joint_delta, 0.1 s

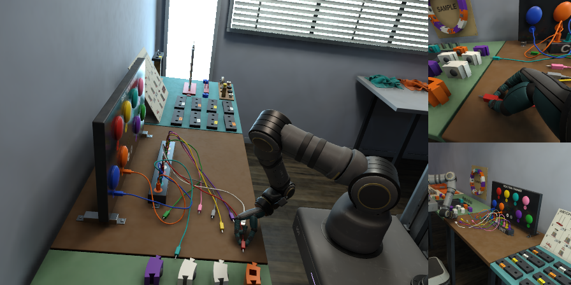R joints 22 73 -35 121 104 94 -116, 300 -109 10, 9 76 -64, 99 -12 -1, 2, tips 14 28 104, 14 49 105, 6 37 55. Torso joints 589. Base. Camera 477 619 734, -6 -88 -48, -99 1 12

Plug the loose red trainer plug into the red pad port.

R493478488514489503508498t500505499i501495499m500500498
